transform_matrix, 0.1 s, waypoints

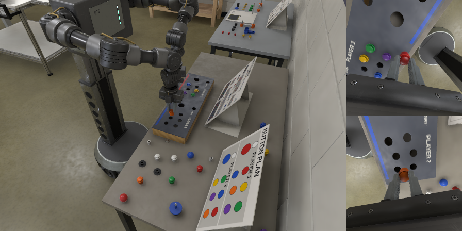R 580 -119 153, 0 0 -100, 98 18 0, 21. L 488 81 141, 0 0 -100, -90 -44 0, 20. Base. Camera 1006 -803 907, -37 61 -70, 86 51 -1
right matrix: -0.181 0.983 0.005 0.580 0.983 0.181 -0.005 -0.119 -0.006 0.004 -1.000 0.153; gripper: 0.021
left matrix: 0.437 -0.899 0.002 0.488 -0.899 -0.437 -0.004 0.081 0.004 0.000 -1.000 0.141; gripper: 0.020
base: 0.000 0.000 0.000

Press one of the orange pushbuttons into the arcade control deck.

right matrix: -0.182 0.983 0.000 0.581 0.983 0.182 0.001 -0.120 0.001 0.000 -1.000 0.152; gripper: 0.000
left matrix: 0.446 -0.895 0.000 0.490 -0.895 -0.446 -0.002 0.080 0.002 0.002 -1.000 0.140; gripper: 0.000
base: -0.031 0.000 0.037
